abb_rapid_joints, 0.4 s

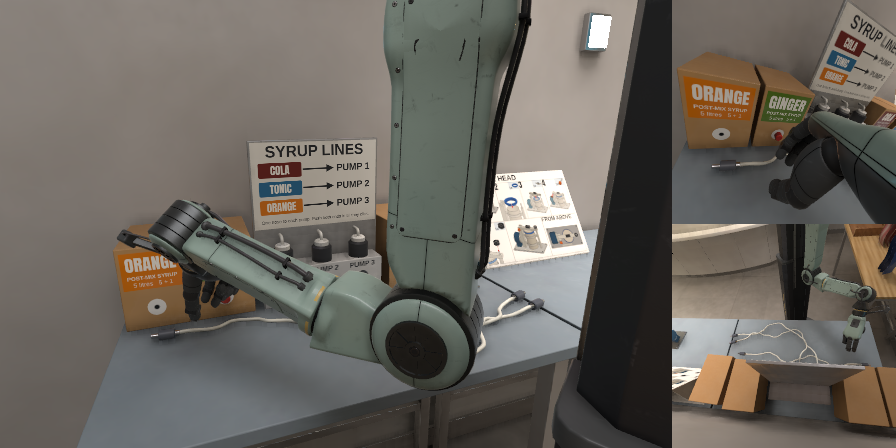R joints -13 -7 113 -40 -80 82, 545 -21 102, 34 2 -94, 41 -90 13, 32, tips 19 31 149, 31 82 150, 8 82 150, -13 48 80. Torso joints 779. Base. Camera -80 327 438, 62 -74 -26, -77 -64 -1
MoveAbsJ [-13.5,-6.6,113.3,-39.8,-80.1,81.7], vmax, fine, tool0;
g_MoveTo 32.2;
Set_thumb [19.5,30.6,148.6];
Set_index [30.6,81.9,150.1];
Set_middle [8.5,81.9,149.9];
Set_ring [-13.5,48.4,79.8];
Set_torso [778.7];
Set_base [0.0,0.0,0.0];

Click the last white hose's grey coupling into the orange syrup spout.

MoveAbsJ [-6.7,0.6,100.3,-36.9,-72.5,82.6], vmax, fine, tool0;
g_MoveTo 32.0;
Set_thumb [19.9,30.9,148.6];
Set_index [30.4,82.3,150.0];
Set_middle [8.3,82.1,149.6];
Set_ring [-13.5,48.4,79.9];
